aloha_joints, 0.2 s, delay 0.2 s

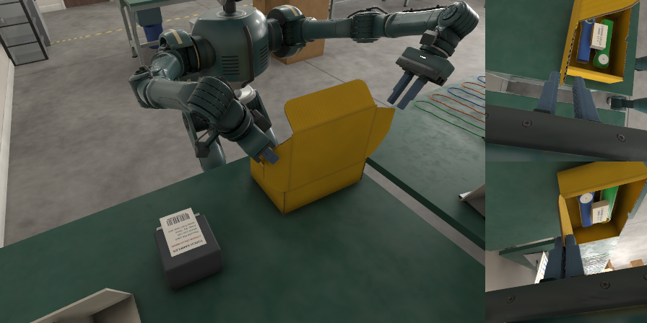R joints 101 31 -81 42 -61 97 -69, 609 -219 1011, 1 57 -82, -100 4 1, 2. L joints 103 18 -78 29 119 -99 -72, 623 139 1036, -2 -60 -80, -100 4 -1, 20. Torso joints 265. Base. Camera 1053 -516 1441, -69 35 -64, 49 87 -5
[1.794, 0.306, -1.367, 0.513, 2.083, -1.722, -1.253, 0.18, 1.761, 0.544, -1.407, 0.731, -1.057, 1.696, -1.212, 0.02, 0.265, 0.000, 0.000, 0.000]

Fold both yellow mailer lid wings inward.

[1.764, 0.303, -1.372, 0.580, 2.058, -1.677, -1.214, 0.00, 1.761, 0.541, -1.407, 0.726, -1.056, 1.699, -1.213, 0.00, 0.265, 0.000, 0.000, 0.000]
